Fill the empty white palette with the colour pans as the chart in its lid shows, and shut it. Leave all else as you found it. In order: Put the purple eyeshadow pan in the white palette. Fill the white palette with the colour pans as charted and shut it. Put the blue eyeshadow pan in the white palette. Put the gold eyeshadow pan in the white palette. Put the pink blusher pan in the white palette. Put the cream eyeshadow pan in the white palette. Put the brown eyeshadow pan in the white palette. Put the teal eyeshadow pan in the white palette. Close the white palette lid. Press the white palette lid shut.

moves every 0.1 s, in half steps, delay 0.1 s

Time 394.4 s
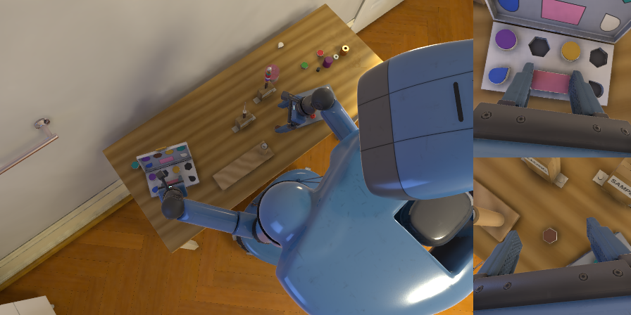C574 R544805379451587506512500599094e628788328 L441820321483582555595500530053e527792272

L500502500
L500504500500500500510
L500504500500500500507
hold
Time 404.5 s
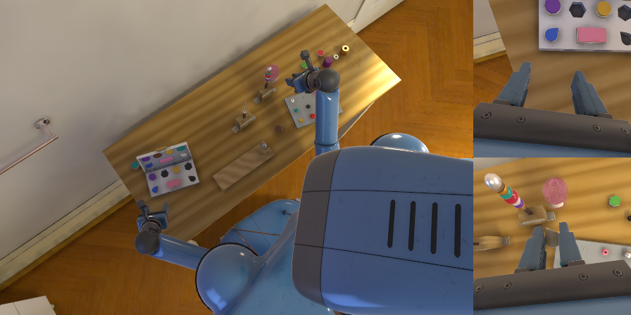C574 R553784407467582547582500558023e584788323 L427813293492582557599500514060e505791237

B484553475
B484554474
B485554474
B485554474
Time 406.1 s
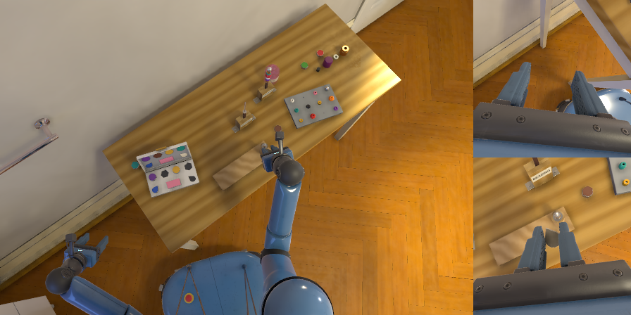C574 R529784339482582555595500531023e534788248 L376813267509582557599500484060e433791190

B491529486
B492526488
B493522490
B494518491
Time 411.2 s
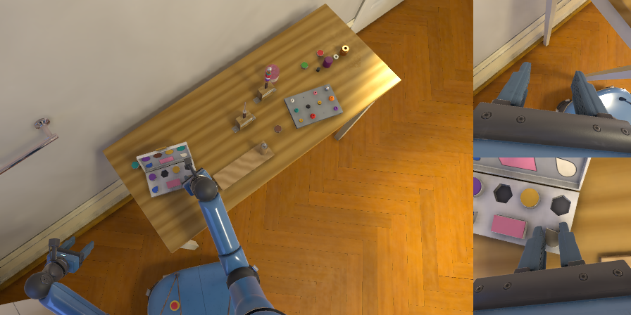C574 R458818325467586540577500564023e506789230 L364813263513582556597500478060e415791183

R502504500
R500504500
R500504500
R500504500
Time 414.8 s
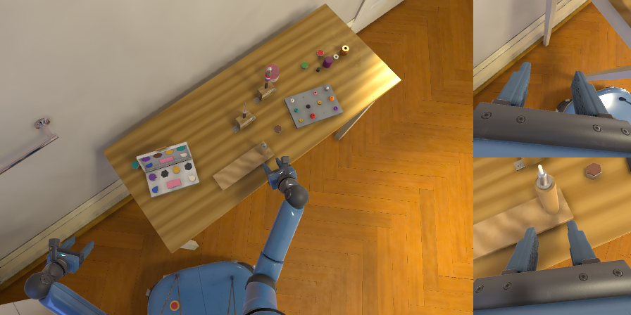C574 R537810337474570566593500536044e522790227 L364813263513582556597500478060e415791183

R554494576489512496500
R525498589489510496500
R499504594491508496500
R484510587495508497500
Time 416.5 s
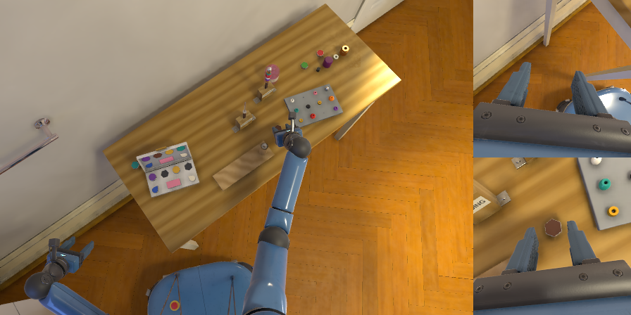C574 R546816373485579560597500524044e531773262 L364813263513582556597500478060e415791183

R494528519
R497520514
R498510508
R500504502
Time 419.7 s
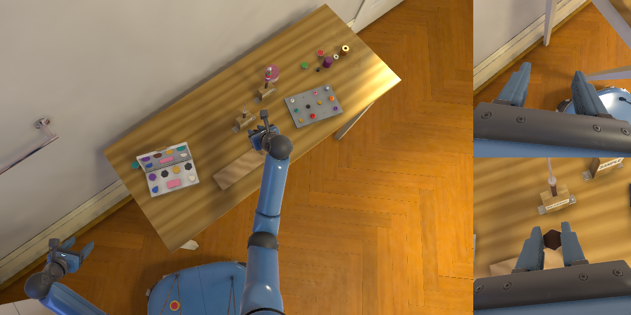C574 R516787359473581553588499547028e522777258 L364813263513582556597500478060e415791183

R401506465500486500500
R401512465500486500500
R403518466500486502500
R405524466500486502500
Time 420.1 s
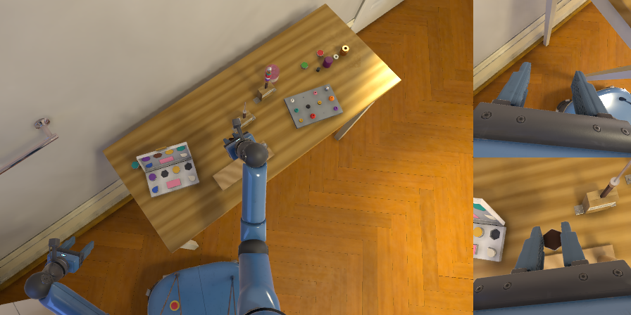C574 R494788351467580549583500556028e514781253 L364813263513582556597500478060e415791183

R405528466502488500500
R406530468502488500500
R406532468500488502500
R408534469500490502500
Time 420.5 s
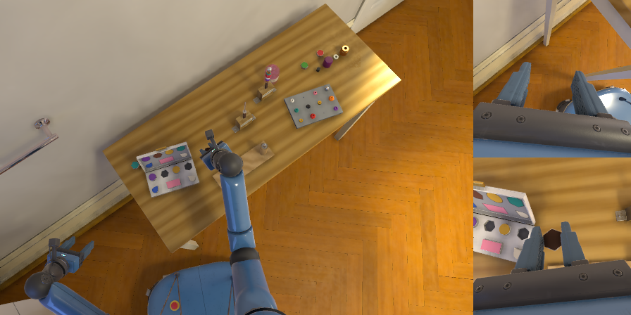C574 R472795344462580546577499564028e508784246 L364813263513582556597500478060e415791183

R411538467502490502500
R411542467502490502500
R412542470502492502500
R412546470502492500500
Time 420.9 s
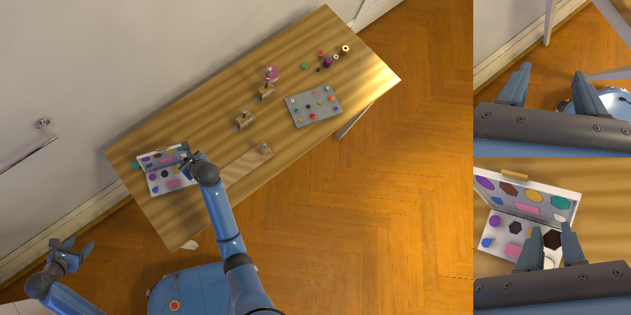C574 R452803337457579543571500570028e503785241 L364813263513582556597500478060e415791183

R418546473500492500500
R433544478
R452538486500498502500
R473528494
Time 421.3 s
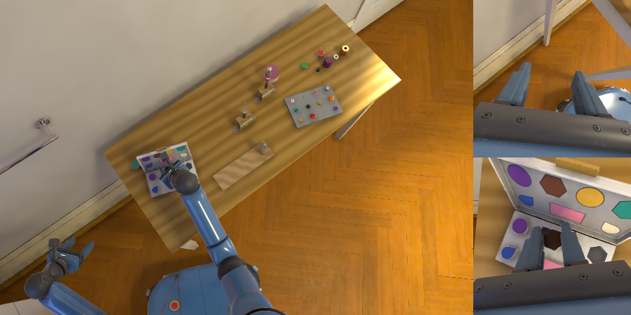C574 R434814331455579541568500573028e498785239 L364813263513582556597500478060e415791183

R490514500
R498506500
hold
hold
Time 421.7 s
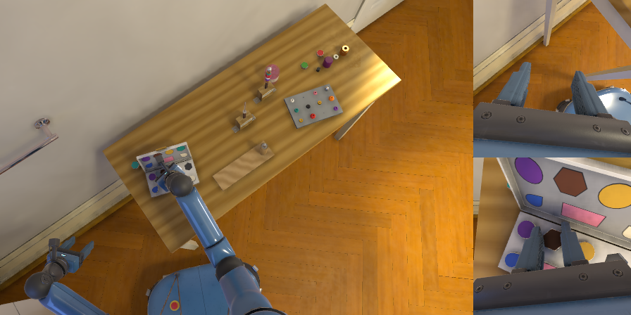C574 R430818330454579541568501574028e497785238 L364813263513582556597500478060e415791183

R500498500
hold
R502500500
R502502500502498500500
R500504500
R500506500
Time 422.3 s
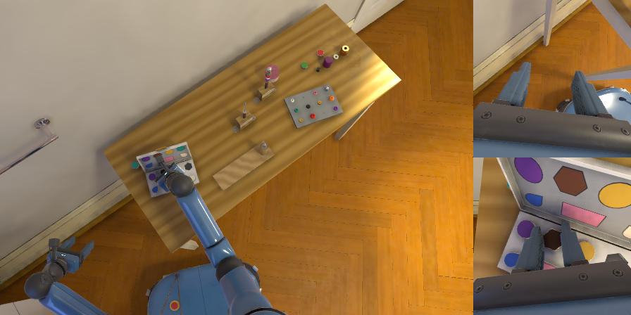C574 R430818330454579541567500574028e497785238 L364813263513582556597500478060e415791183

R500506500
R500504500
hold
hold
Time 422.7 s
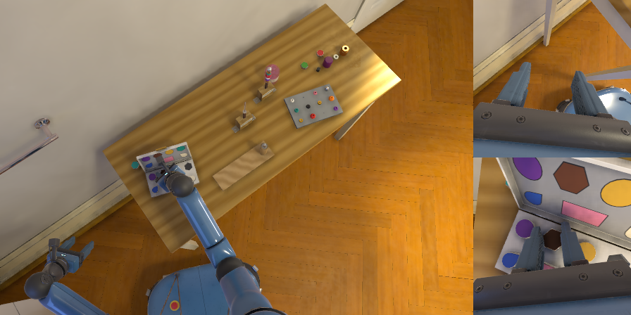C574 R430820330454579541567500574028e498785238 L364813263513582556597500478060e415791183

R500502500
R500504500500500500510
R500504500500500500507
hold
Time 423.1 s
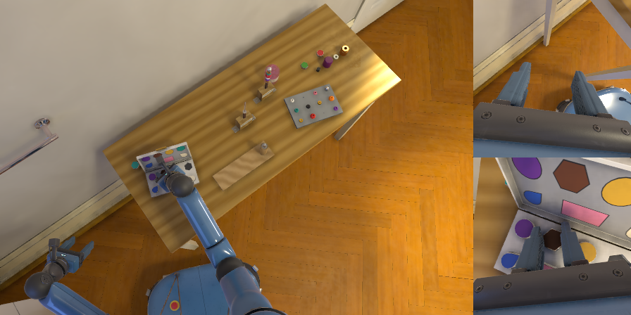C574 R430820330454579541567500574028e498785238 L364813263513582556597500478060e415791183

hold
hold
hold
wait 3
R507486495 L505500513500500500484
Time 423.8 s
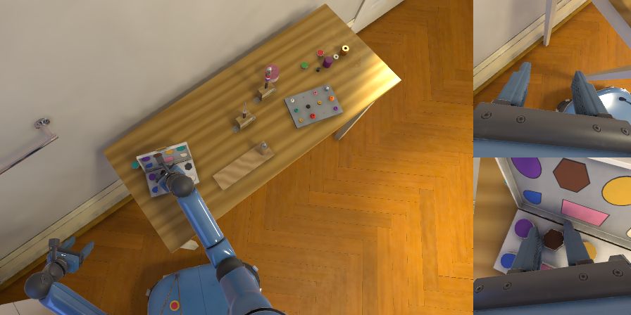C574 R430820330454579541567500574035e498785238 L364813263513582556597500478060e415791183

R515472489 L514498531500502500500
R534462474500502500500 L524496554500514500500
R555460462 L532494574498526500500
R571476451 L533492578498532502500
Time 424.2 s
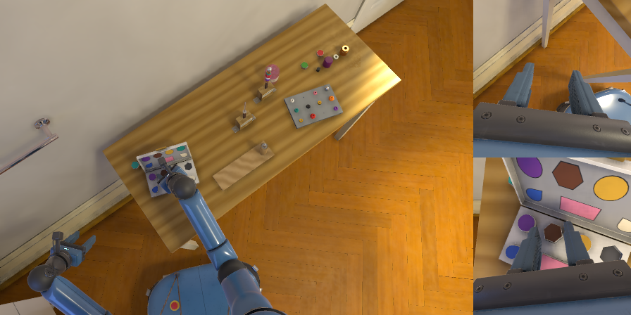C574 R434815327454579542567500574035e500787235 L367813270515582555596500473045e412792185

R581496445 L532490574500536502500
R585508444498502500500 L531490570500536500500
R587510444 L527490565498536500500
R583506446500502500500 L524490560498536502500
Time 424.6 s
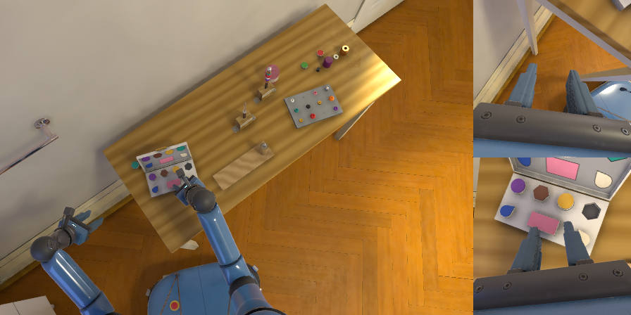C574 R451813316455579542568500573035e509791222 L375811287528583548586500449044e401791198

R576502450 L523490558500536502500
R557500461 L525490558500536500500
R536498475 L525490558498536500500
R517498489 L523492558500536502500
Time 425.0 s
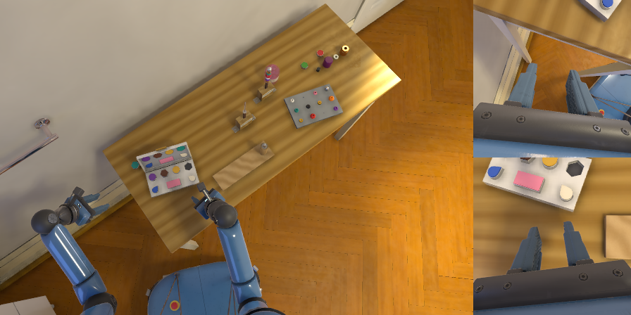C574 R468813305455578543569500573035e515792207 L380809301540584537568500427044e394787214

L523494558500534502500
L526496561500534502500
L528496563500536502500
L529500565500536502500
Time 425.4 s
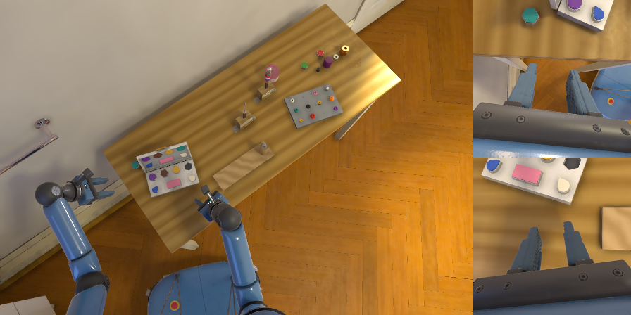C574 R470813304455579542569500573035e516792205 L386808314548585524546500411044e390779230

L533504568500534502500
L537510569502530502500
L538516565502526502500
L531516547500516502500
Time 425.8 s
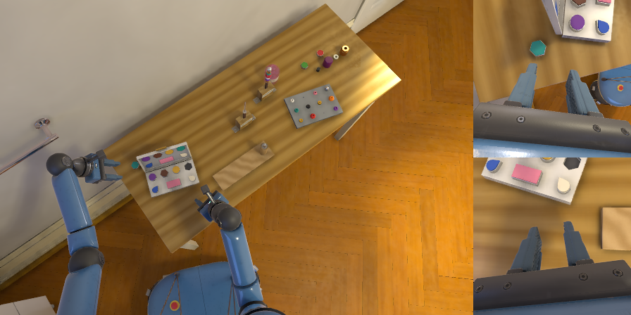C574 R470813304455579542569500573035e516792205 L393809330551585511520500402044e389766248

L519512526
L506506509
L502502502
L500500500
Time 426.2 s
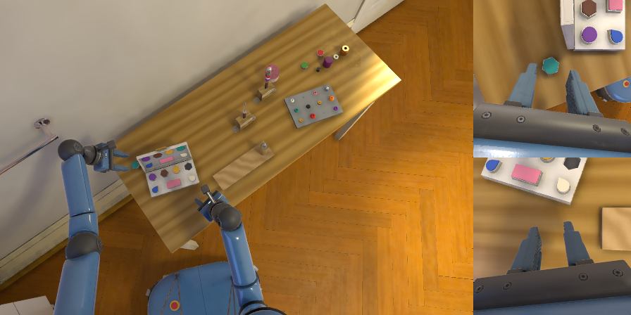C574 R470813304455579542569500573035e516792205 L398812337551586506513499401044e390757256

hold
hold
L506508499
L514516501
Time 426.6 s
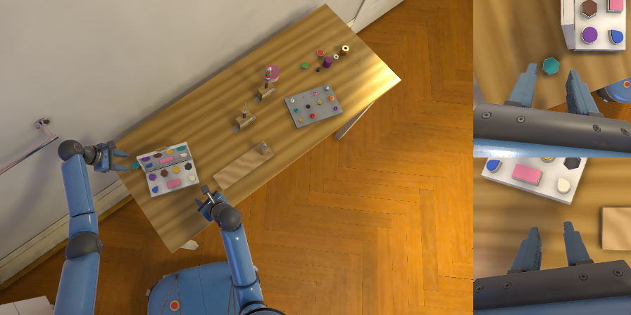C574 R470813304455579542569500573035e516792205 L398812337551586507513500401044e390757256

L520526502
L520534504
L518534504
L516528503
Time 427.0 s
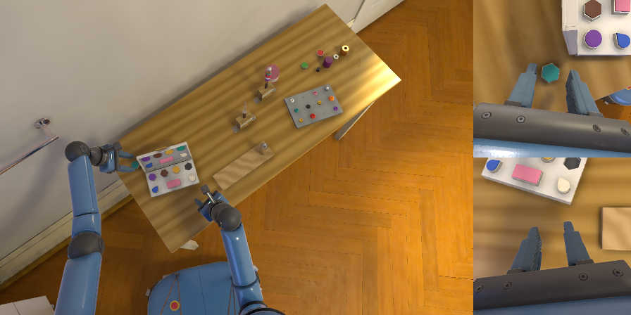C574 R470813304455579542569500573035e516792205 L402818337551586507513500401044e391757257

L512520500
L508512500
hold
hold
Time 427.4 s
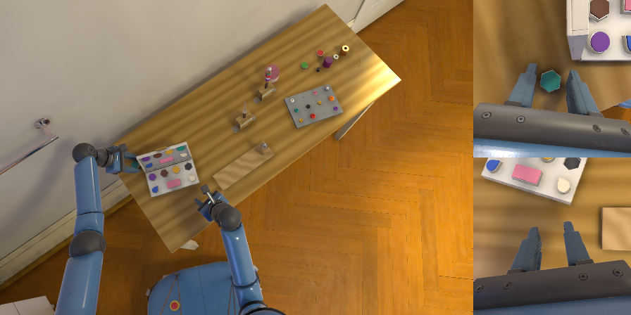C574 R470813304455579542569500573035e516792205 L405823338551586507514500401044e393757257

L500500500502500500477
L500500500
hold
hold
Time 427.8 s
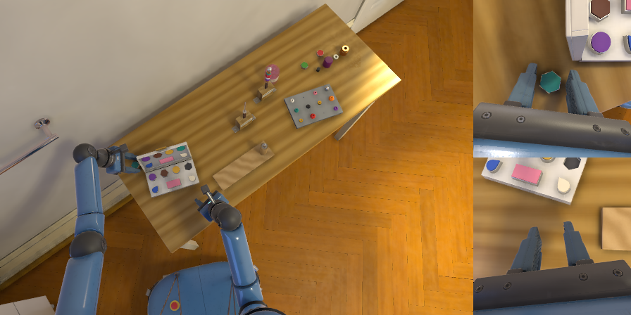C574 R470813304455579542569500573035e516792205 L405823338551586507513501401044e393757257

hold
hold
hold
hold
L496490497500500500490
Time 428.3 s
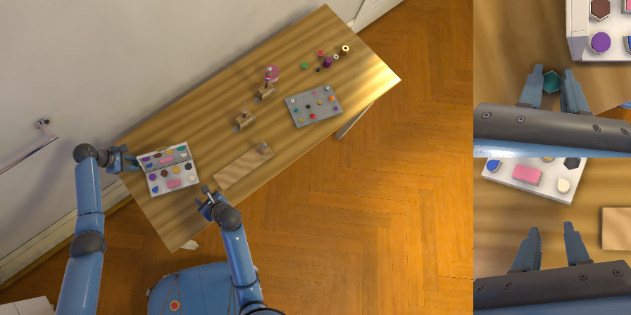C574 R470813304455579542569500573035e516792205 L405823338551586507513501401028e393757257

L496482491500498500500
L499474477500490500500
L500468461498484500500
L508464453498480500500
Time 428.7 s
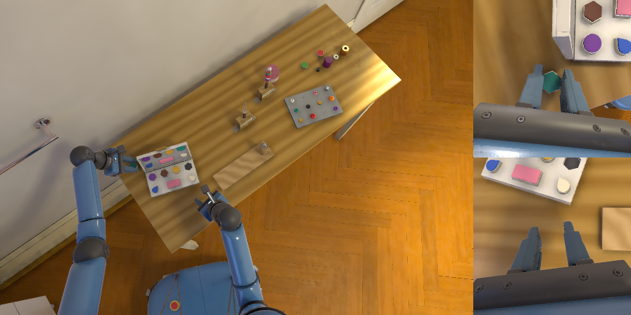C574 R470813304455579542569500573035e516792205 L404818334550586510519501402028e393763252

L527462446500474500500
L551466453500468500500
L574474478498466498500
L591484504498468498500
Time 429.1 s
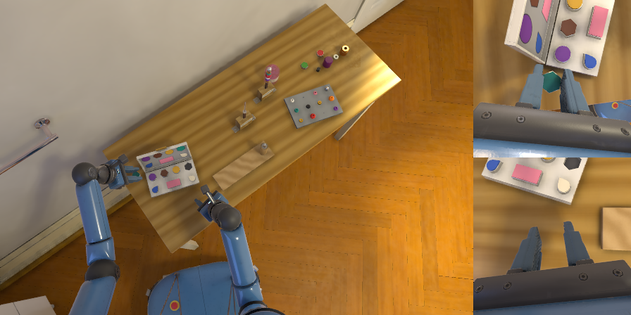C574 R470813304455579542569500573035e516792205 L412811324547586521540501408028e398776237

L595494524500468500500
L594500532500468500500
L593504534500470498500
L593510534500474498500
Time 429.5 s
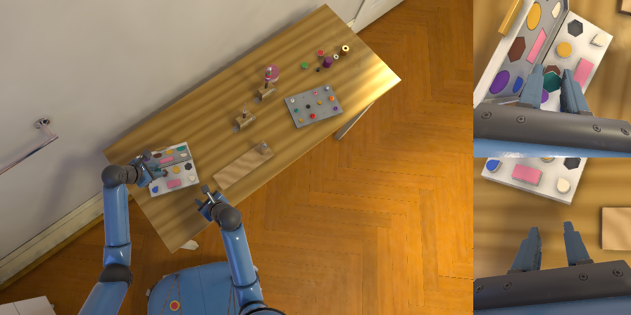C574 R470813304455579542569500573035e516792205 L433810330541586531561500421028e408779234

L590520531502478500500
L582526527502482500500
L565528520500488500500
L544528513500492500500
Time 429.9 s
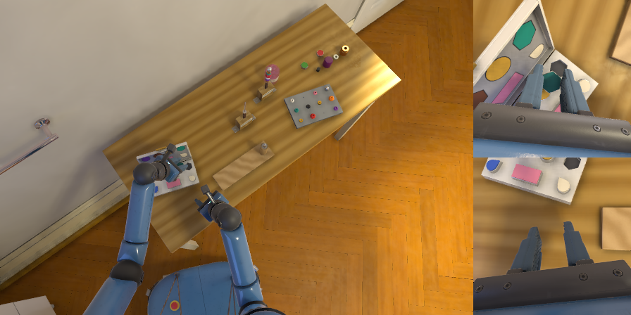C574 R470813304455579542569500573035e516792205 L452814336535586537572500431028e417777236

L521520506
L508510502
hold
hold
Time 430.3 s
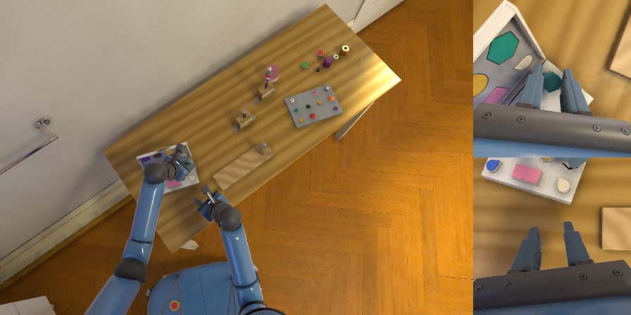C574 R470813304455579542569500573035e516792205 L456818338534586538574500433028e420776237

hold
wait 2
L498498502
hold
hold
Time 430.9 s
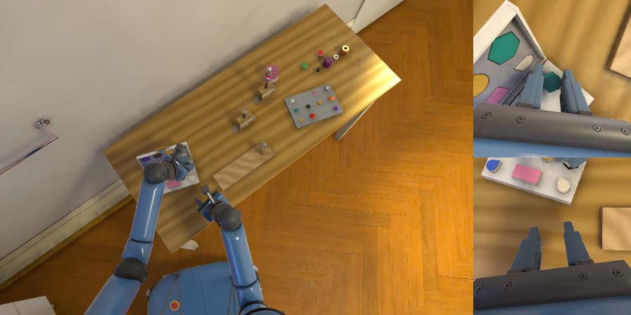C574 R470813304455579542569500573035e516792205 L456818338534586538574500433028e420776237

hold
L500502498
L500504498
L500504498
L500504500
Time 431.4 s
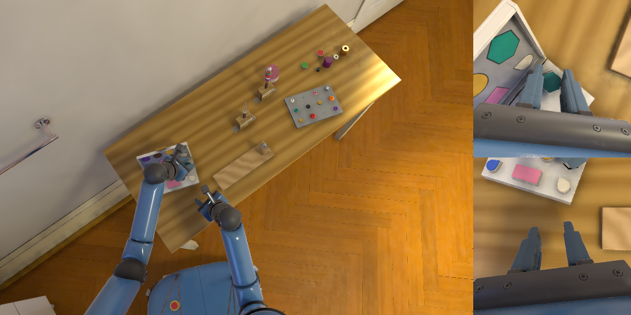C574 R470813304455579542569500573035e516792205 L456819338534586538574500433028e420776237

L500506500
L500504500
hold
hold
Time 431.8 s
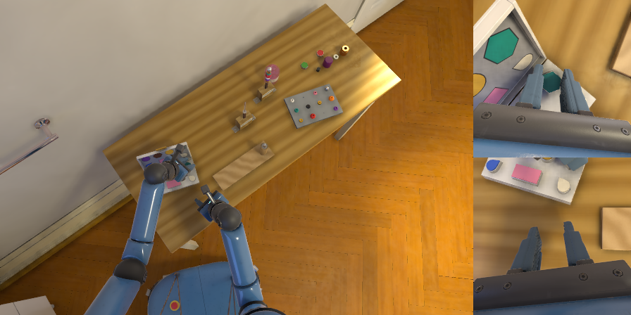C574 R470813304455579542569500573035e516792205 L456820338534586538574500433028e420776237

L500498500500502500500
hold
hold
L500502500
hold
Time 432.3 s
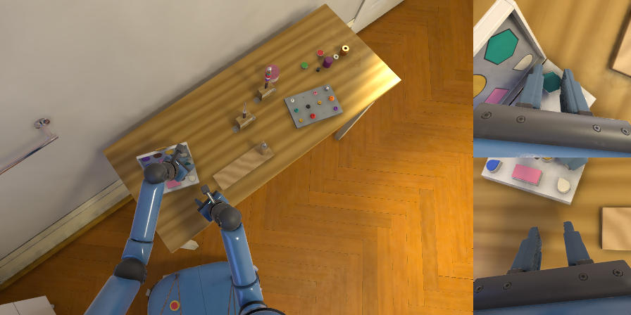C574 R470813304455579542569500573035e516792205 L456820338535586538574500432028e420776238

hold
hold
L500502500
L500504500500500500510
L500502500500500500507
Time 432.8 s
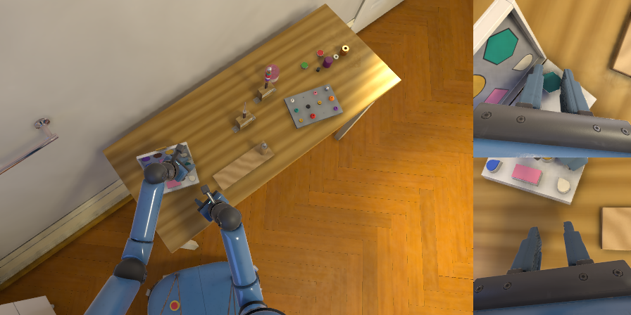C574 R470813304455579542569500573035e516792205 L456820338535586538574500432028e420776238

hold
hold
hold
hold
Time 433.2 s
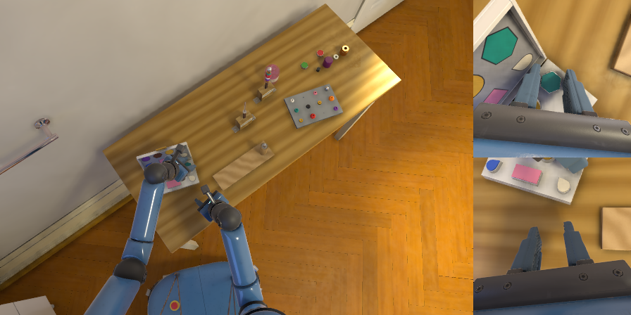C574 R470813304455579542569500573035e516792205 L456821338535586538574500432035e420776238

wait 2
L497486495
L490470490500498500480
L473450484498492502500
L457432481493486505500
